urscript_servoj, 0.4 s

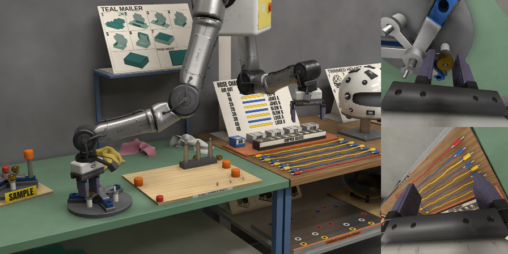R joints -3 -2 -139 106 3 -110 35, -253 0 222, -4 -4 -100, 96 26 -5, 94. L joints 5 21 20 65 18 -78 135, 374 527 70, 0 0 -100, 32 95 0, 34. Torso joints 604. Base. Camera -420 1914 672, 30 -92 -25, -95 -30 -2
servoj([-0.0605, -0.0376, -2.4318, 1.8538, 0.0535, -1.9179, 0.6175]) # right
rq_move(0) # right
servoj([0.0883, 0.3629, 0.3512, 1.1349, 0.3119, -1.3601, 2.3492]) # left
rq_move(163) # left
set_torso([0.604])
set_base([0.000, 0.000, 0.0000])

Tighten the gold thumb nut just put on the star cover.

servoj([0.0886, 0.3643, 0.3516, 1.1359, 0.3138, -1.3616, 2.3487]) # left
rq_move(201) # left
set_base([0.000, 0.000, 0.0001])
